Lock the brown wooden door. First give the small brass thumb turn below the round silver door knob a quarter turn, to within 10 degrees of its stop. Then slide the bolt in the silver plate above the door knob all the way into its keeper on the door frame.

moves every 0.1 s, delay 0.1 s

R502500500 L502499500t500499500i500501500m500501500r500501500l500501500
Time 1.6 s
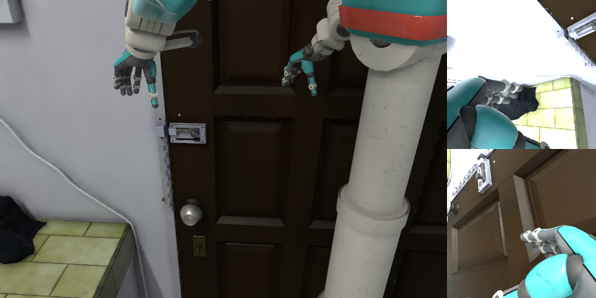C529 R537563427500600500441500580063t510492581i514569582m503570583r492570580l481569568e602524410 L468554390500600500559500420063t510508581i514431582m503430583r492430580l481431568e500498331

L503499501501502501500t500488501i500512501m500512500r500512500l500509504
L503498502502504504500t500487501i500513501
L505497505503508507500t500493500i500508500m500508500r500507500l500505503
L506497508504513509500t500488500i500505500m500501500r500504500l501504501
L507497510505517512500t500498500i500501500m500503500r500503500
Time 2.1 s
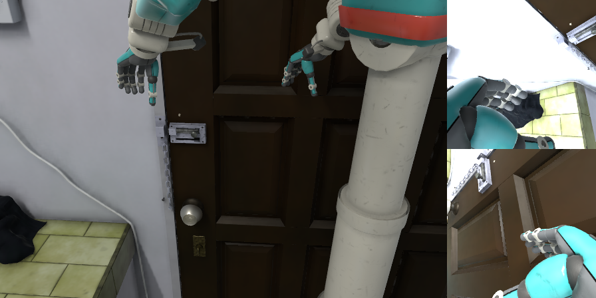C529 R537563427500600500441500580063t510492581i514569582m503570583r492570580l481569568e602524410 L469553393490599506547510412041t510493582i514443583m503441583r492441580l482441572e500498331

L508496512506520515500t501483498i500508499m500506499
L508495513507522517500t500503500i500500499m500503500
L508495514508522517500i500499500
L508495514508522517500
L509495513507523516500
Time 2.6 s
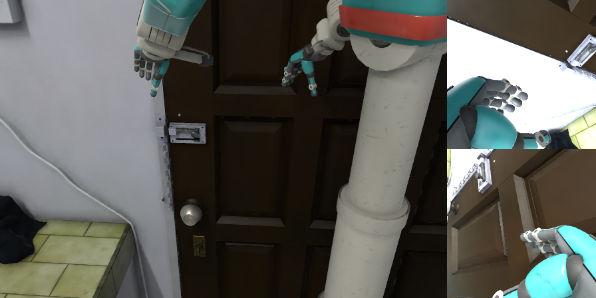C529 R537563427500600500441500580063t510492581i514569582m503570583r492570580l481569568e602524410 L471551400469592524509528404039t510493583i514444583m503444583r492443580l482442572e499497331

L508496513507523517500
L508496513507522517500
L508496514508522517500
L508496514508523516500
L507496513507523516500
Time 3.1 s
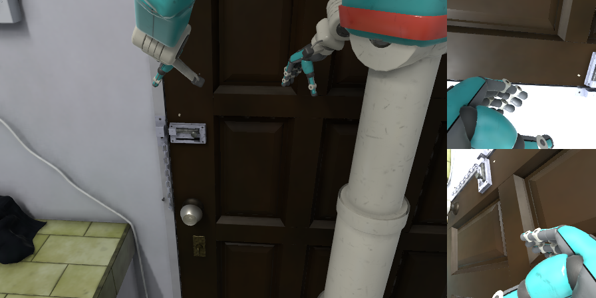C529 R537563427500600500441500580063t510492581i514569582m503570583r492570580l481569568e602524410 L474548408459576551461535415041t510495582i514444583m503444583r492443580l482442572e495497336

L507496513507522517500
L507495513507522517500
R502499499 L507495514508523517500
L506496514508523516500
L506496514507522516500
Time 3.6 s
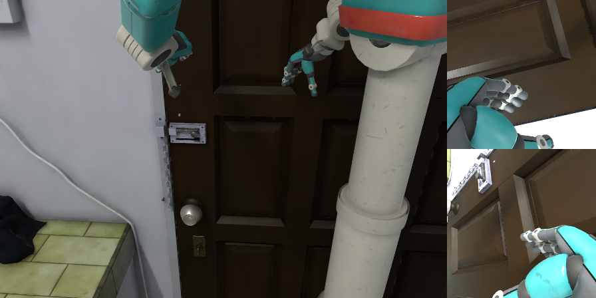C529 R537563426500600500441500580063t510492581i514569582m503570583r492570580l481569568e602524410 L477546416465555576422527444041t510495582i514444583m503444583r492443580l482442572e491498343

L506496513507522517500
L506496514507522517500
L506496513507520515500
L505496511506518513500
L505497508504514510500
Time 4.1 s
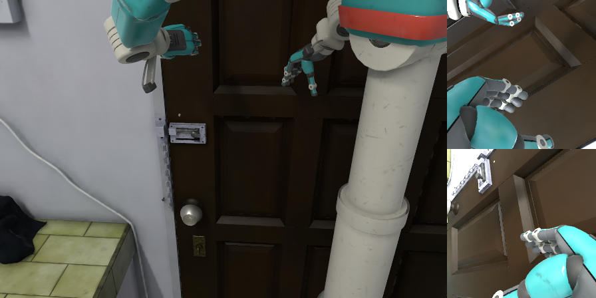C529 R537563427500600500441500580063t510492581i514569582m503570583r492570580l481569568e602524410 L479544423483538591402506479041t510495582i514444583m503444583r492443580l482442572e489501352

L504497505503509507500
L503498502502505504500
L502499501
hold
hold
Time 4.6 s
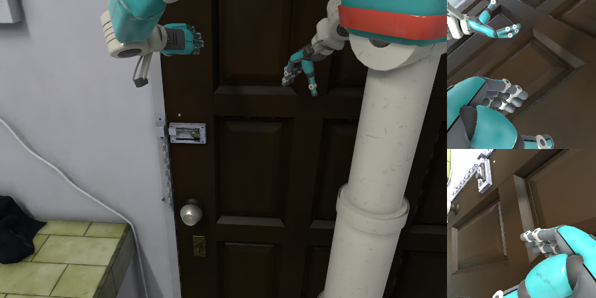C529 R537563426500600500441500580063t510492581i514569582m503570583r492570580l481569568e602524410 L480544425489534593401500488041t510495582i514444583m503444583r492443580l482442572e489501355

hold
hold
L503499499
L504498499
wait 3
R502501500 L502500500
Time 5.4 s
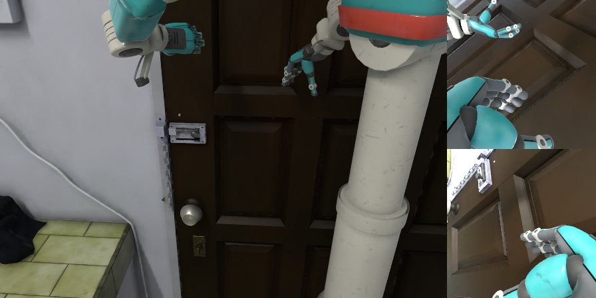C529 R537563426500600500441500580063t510492581i514569582m503570583r492570580l481569568e602524410 L480543425489534593401500488041t510495582i514444583m503444583r492443580l482442572e489501355

R502504500e499504501 L502503500e500505501
R502508500e499509501 L503508500e500510500
R502512500e499514500 L503512499e500514500
R502516500e499518500 L502516499e501518500
R501521499e498521500 L502520499e501522501
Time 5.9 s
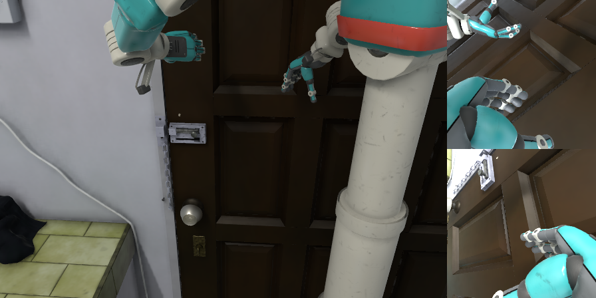C529 R537568427500600500440500580063t510492581i514569582m503570583r492570580l481569568e602529410 L480549425489534593401500488041t510495582i514444583m503444583r492443580l482442572e489507355

R501525499e498522500 L502524500e502525503
R502526500e498522500 L502526500e502526504
R502525500e499522501 L502525500e502525503
R502522500e499522501 L502522499e501523501
R502521500e499522500 L502520499e500522500
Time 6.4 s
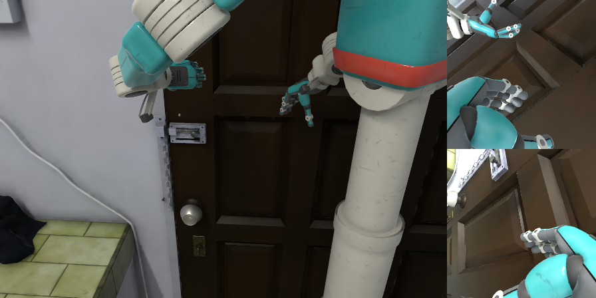C529 R537582427500600500440500580063t510492581i514569582m503570583r492570580l481569568e602540410 L480563425489534593401500488041t510495582i514444583m503444583r492443580l482442572e490519355

R502521499e499522500 L502520500e500522501
R502522499e499522501 L502521500e500522502
R502521500e499522501 L502520500e500522501
R502521500e499522500 L502521500e500522501
R501520500e499522500 L502520499e500522500
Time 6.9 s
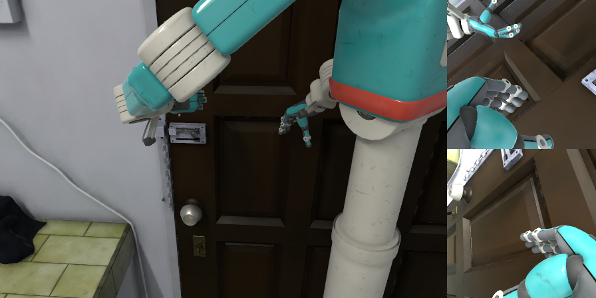C529 R537592427500600500440500580063t510492581i514569582m503570583r492570580l481569568e602552410 L480573425489534593401500488041t510495582i514444583m503444583r492443580l482442572e490531355

R501521500e498522500 L502521499e500523501
R502521500e499522501 L502521499e500522501
R502522499e499522501 L502522500e500523502
R502521499e499522501 L502520500e500522501
R501521500e499522500 L502521500e500522501
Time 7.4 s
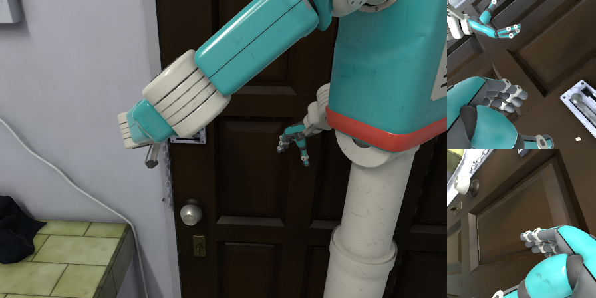C529 R537605426500600500440500580063t510492581i514569582m503570583r492570580l481569568e602563410 L480585425489534593401500488041t510495582i514444583m503444583r492443580l482442572e490542355

R502522500e499522500 L501521499e500523501
R502521500e499522500 L501520499e500522500
R502520500e499522501 L502520500e500522500
R501522500e499522501 L502521500e500523501
R501522499e499522500 L502521500e500523501
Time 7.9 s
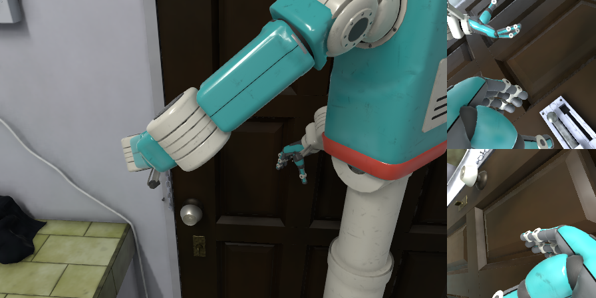C529 R537616427500600500440500580063t510492581i514569582m503570583r492570580l481569568e602575410 L480597425489534593401500488041t510495582i514444583m503444583r492443580l482442572e490554355

R501521499e499522500 L502521499e500522500
R502521500e499522500 L502521499e500522501
R502521500e499522501 L502521499e500522501
R502521500e499522501 L502521500e500522501
R501520500e499522501 L502519500e500522500
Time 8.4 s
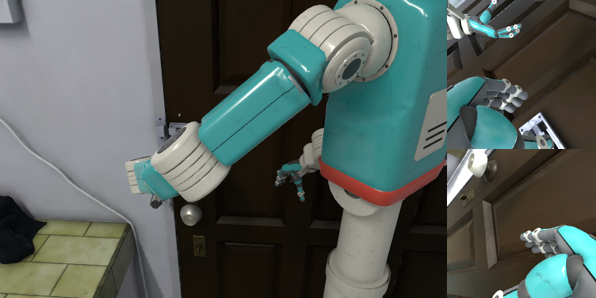C529 R537626427500600500440500580063t510492581i514569582m503570583r492570580l481569568e602586410 L480607425489534593401500488041t510495582i514444583m503444583r492443580l482442572e490566355

R501517500e499522500 L502516500e499520498
R501513499e500519500 L501513500e499517498
R502508499e500512500 L501508500e499511499
R502504500 L502503499e500505500
hold
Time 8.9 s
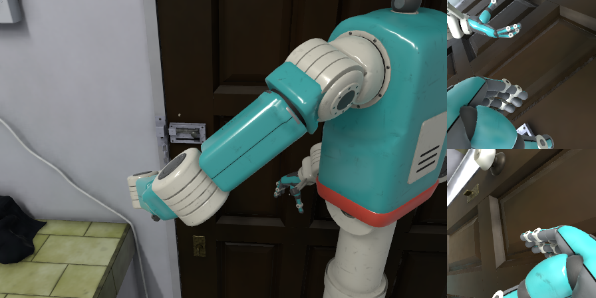C529 R537632426500600500440500580063t510492581i514569582m503570583r492570580l481569568e602594410 L480613425489534593401500488041t510495582i514444583m503444583r492443580l482442572e490573354

hold
L502500500
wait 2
L502500500
R501503499e499503501 L502503500e500504501
R501508499e499508501 L502507500e500508501
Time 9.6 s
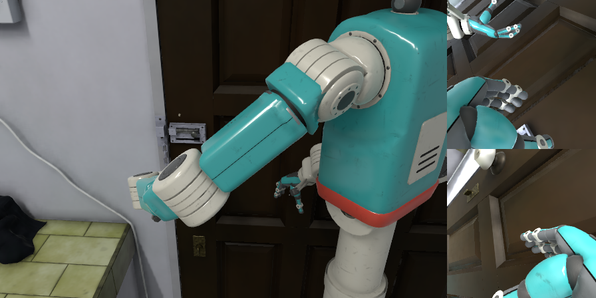C529 R537633426500600500441500580063t510492581i514569582m503570583r492570580l481569568e602594410 L480614425489534593401500488041t510495582i514444583m503444583r492443580l482442572e490573354

R502512500e499513500 L502511499e500513500
R502516500e499517500 L501516499e500517500
R501520500e499520500 L501520500e500521501
R501524500e499522500 L502524500e501524502
R502527500e499522500 L502527500e502526504
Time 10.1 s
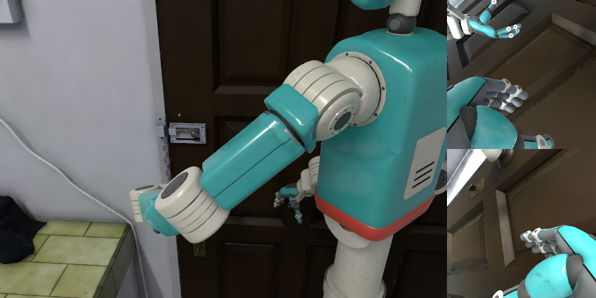C529 R537642427500600500441500580063t510492581i514569582m503570583r492570580l481569568e602603410 L480623425489534593401500488041t510495582i514444583m503444583r492443580l482442572e490583354

R502525499e499522501 L502524500e501524502
R501523499e499522501 L501522499e500523501
R501522500e499522501 L501522499e500522501
R501522500e499522500 L502522499e500522501
R502522500e499522500 L502521500e500522501
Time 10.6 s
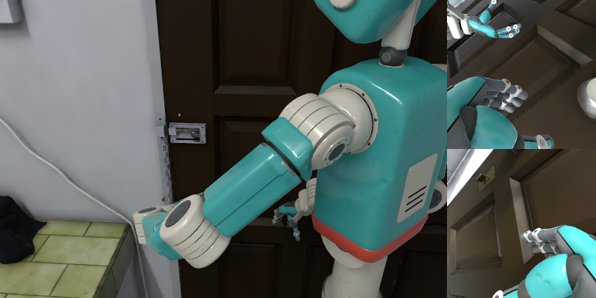C529 R537655427500600500440500580063t510492581i514569582m503570583r492570580l481569568e602614410 L480636425489534593401500488041t510495582i514444583m503444583r492443580l482442572e491595355

R502521499e499522500 L502520500e500522500
R501521499e499522501 L501521500e500522501
R501520500e499522501 L501521499e499522500
R501521500e499522501 L501521500e499522500
R502521500e499522500 L502520500e499522500
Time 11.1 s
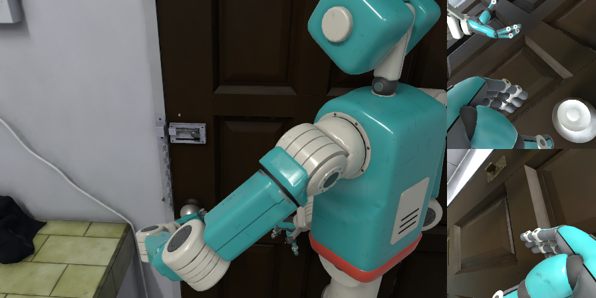C529 R537666426500600500441500580063t510492581i514569582m503570583r492570580l481569568e602626410 L480647425489534593401500488041t510495582i514444583m503444583r492443580l482442572e490606355

R502522500e499522500 L502521500e500522501
R501521500e499522501 L502521499e500522500
R501522500e499522501 L501521499e500522501
R501521499e499522500 L501520500e499521500
R502521499e499522500 L501521500e499522501
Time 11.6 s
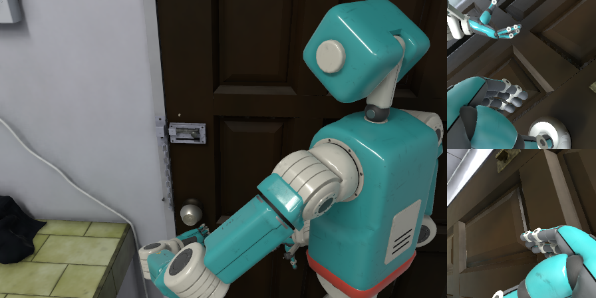C529 R537678426500600500441500580063t510492581i514569582m503570583r492570580l481569568e602637410 L480659425489534593401500488041t510495582i514444583m503444583r492443580l482442572e490618354

R501521500e499522501 L502521500e499522500
R501523500e499522501 L502522500e500523501
R501522500e499522501 L502521500e500522501
R501521500e499521500 L501521499e499522501
R501520500e499521500 L501520499e499521500
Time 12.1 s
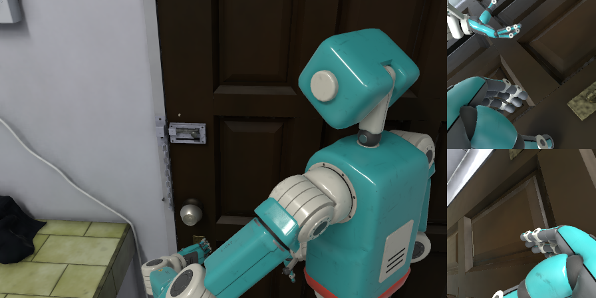C529 R537690427500600500440500580063t510492581i514569582m503570583r492570580l481569568e602648411 L480671425489534593401500488041t510495582i514444583m503444583r492443580l482442572e490629354

R501521499e499521501 L501520500e499521500
R502520499e500521501 L502519500e499521500
R502520500e500521501 L501519500e499521500
R501518500e499521501 L501518499e498520499
R501514500e499521501 L501514499e497518497
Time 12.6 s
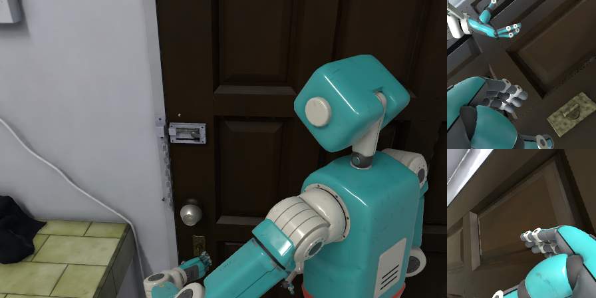C529 R537700426500600500441500580063t510492581i514569582m503570583r492570580l481569568e602659411 L480681425489534593401500488041t510495582i514444583m503444583r492443580l482442572e489640354

R501510500e499515500 L502509500e498513498
R501505500e499508500 L502504500e500507500
hold
hold
hold
L501502506t500497500i500504500m500505500r500505500l500506500
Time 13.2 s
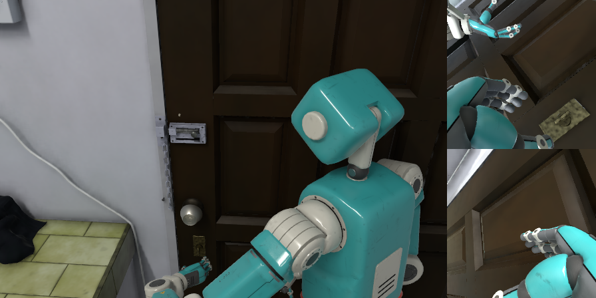C529 R537702427500600500441500580063t510492581i514569582m503570583r492570580l481569568e602663411 L480683425489534593401500488041t510495582i514444583m503444583r492443580l482442572e489643353

L502503513
L502505521i500504500m500505500r500505500l500506500
L502506527t500497500i500505500m500505500r500505500l500506500
L502507529t500496500i500505500m500505500r500505500l500506500
L503506527i500506500m500505500r500505500l500506500
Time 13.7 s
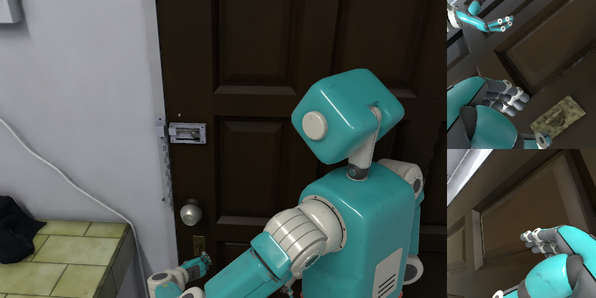C529 R537702427500600500441500580063t510492581i514569582m503570583r492570580l481569568e602663411 L480686436489534593401500488029t510490582i514451583m503452583r492451580l482452572e490647364

L503503524t500495500i500506500m500505500r500505500l500505500
L503501520t500495500i500506500m500505500r500505500l500505500
L503500516t500494500i500506500m500505500r500505500l500505500
L502499511t500494500i500506500m500506500r500505500l500504500
L502499506t500494500i500506500m500506500r500505500l500504500
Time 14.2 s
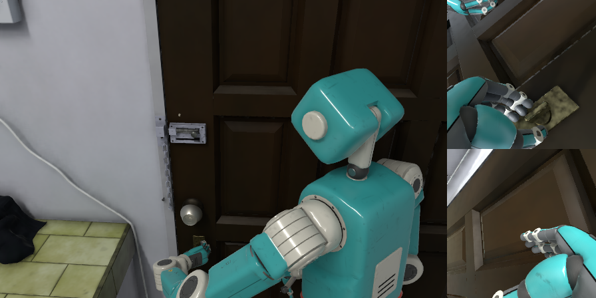C529 R537702427500600500441500580063t510492581i514569582m503570583r492570580l481569568e602663411 L481687445489534593401500488016t510484583i514458583m503458583r492458580l482458572e491648374

Lt500493500i500507500m500506500r500505500l500504500
L502500500500500503500t500493499i500507499m500506499r500505500l500504500
L502500500500500506500t500493499i500505499m500501499r500505500l500504500
L502500500501499510500t500495500i500503499m500502499r500506500l500504500
L503500500501499513500t502483493i499511495m500505497r500507500l500506500
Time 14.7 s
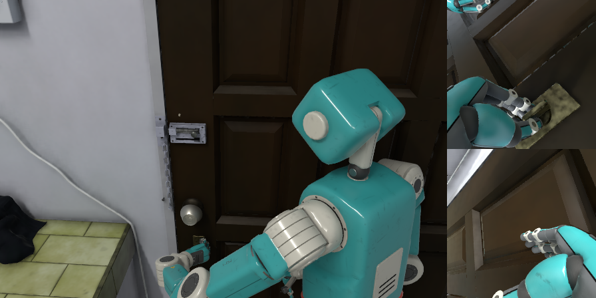C529 R537703427500600500441500580063t510492581i514569582m503570583r492570580l481569568e602664411 L482687446487533593401494488004t510477583i514464584m502463583r492465580l482464572e491648373

L504501499501500517500t504470482i498519491m501509496
L505502500502500520500t504469480i497520490m501509496
L506502499502500522500m501507497
L506503499502500523500t505467477i497520488m500507497
L505503499502500524500t507464472i497521487m500507496
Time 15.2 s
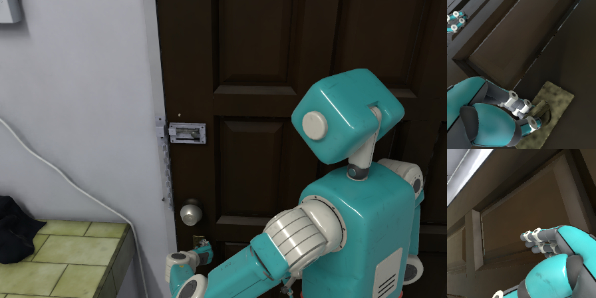C529 R537703427500600500441500580063t510492581i514569582m503570583r492570580l481569568e602663411 L483688446477524594408463487001t510477582i514467583m503466582r492471580l482469572e490648367

L505503499502500525500t508463470
L504503499501500525500
L504504499501500524500t508464471m500508496
L504503500502501521500
L504502500502501518500e505506499
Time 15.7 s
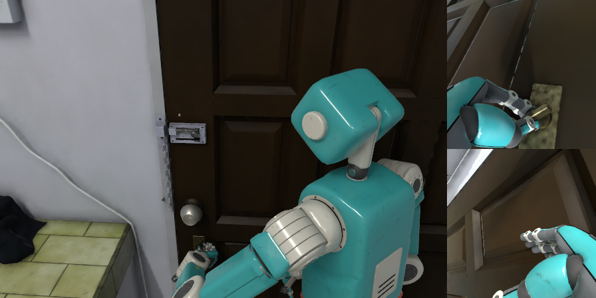C529 R537703426500600500441500580063t510492581i514569582m503570583r492570580l481569568e602663411 L483689446469510595432428486000t508476582i514468583m506465582r492472580l482469572e487645366

L503503500501500516500m497510495e515516494
L503503500501499519500
L503503500502500522500
L502504499502500524500
L502504499502499525500
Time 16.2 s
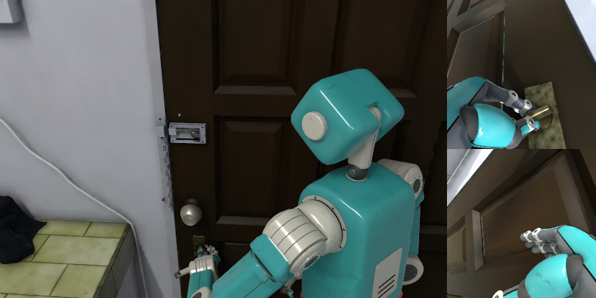C529 R537703426500600500441500580063t510492581i514569582m503570583r492570580l481569568e602664411 L483689447469496595460410483000t509476582i514468583m506465582r492472580l482469572e497654363

L502504499501499525500t509464471m498510495
L501504499501499524500e530516502
L501505500502500523500e529514504
L501505499502500521500t509463471m501508497e525511505
L501505499501500518500m501505498
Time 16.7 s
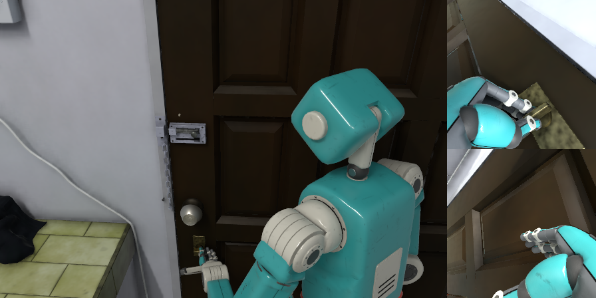C529 R538703426500600500441500580063t510492581i514569582m503570583r492570580l481569568e602663411 L483690447475479594505402479001t511478582i514467583m502467582r492472580l482469572e511661364

L500504499500499515500
L500504499500499511500
L500504499500500507500
Lm501502499
L500504499500500501500
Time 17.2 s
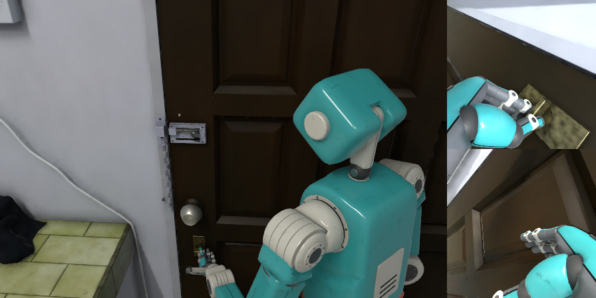C529 R538703426500600500441500580063t510492581i514569582m503570583r492570580l481569568e602663411 L483690447479474594522405479000t513478582i514467583m502468581r492472580l482469572e515663365

hold
hold
L501502498t503466477i498517490
L501501498t500485495i499507497m500501500
L501501497t500501500i500499500m500499500r500499500l500499500
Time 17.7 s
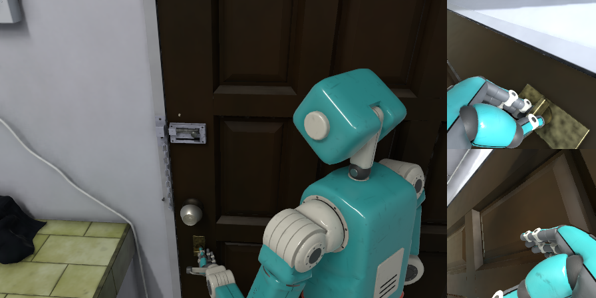C529 R537703427500600500441500580063t510492581i514569582m503570583r492570580l481569568e602664411 L483690447479474594522405479001t513478582i514466583m503467582r492472580l482469572e515663365

L501501494t500503500i500497500m500497500r500497500l500497500
L500501488501500499500t501504499i500495500m500495500r500494500l500496500
L499500481503501497500t499509499i500486499m500488500r499484501l499484501
L498497474506503492500t498508499i500489500m500489501r500484500l499487501
L497494470509506487500t497504500l500488500e465479472
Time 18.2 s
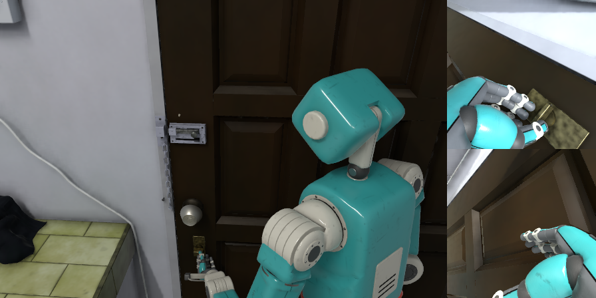C529 R537703427500600500440500580063t510492581i514569582m503570583r492570580l481569568e602663411 L483690440479471593517405474021t512487582i514455583m503457582r491458581l481457573e512661358

L495485472511509482500t498499500e449466475
L492476476512511478500l501497499
L492468481511512475500
L492463484510513475500t499499500
L495457488509514475500
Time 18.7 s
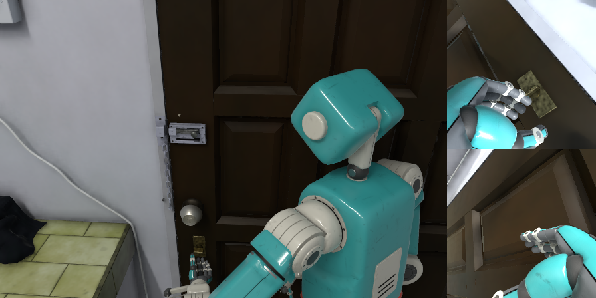C529 R537703427500600500441500580063t510492581i514569582m503570583r492570580l481569568e602664411 L479677428483459590474414456022t510486582i514453583m503454583r492453580l482452572e488640350

L497453491507515474500
L499448495505515474500t500499500
L500445498504515474500
L501441501503515474500
L503438503502515473500
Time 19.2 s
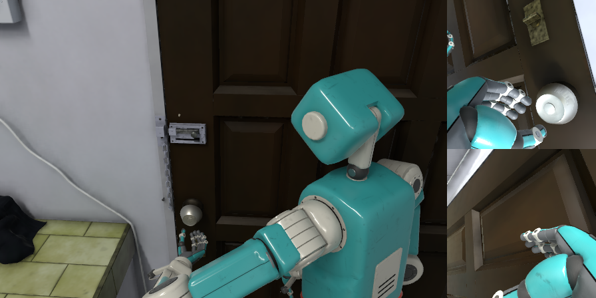C529 R537703426500600500441500580063t510492581i514569582m503570583r492570580l481569568e602664411 L478650426488457590429441462022t510485582i514453583m503454583r492453580l482452572e481621346

L504435504500515473500
L505434504499515473500
L506433503498514473500
L507433503497513474500
L508440504496511478500
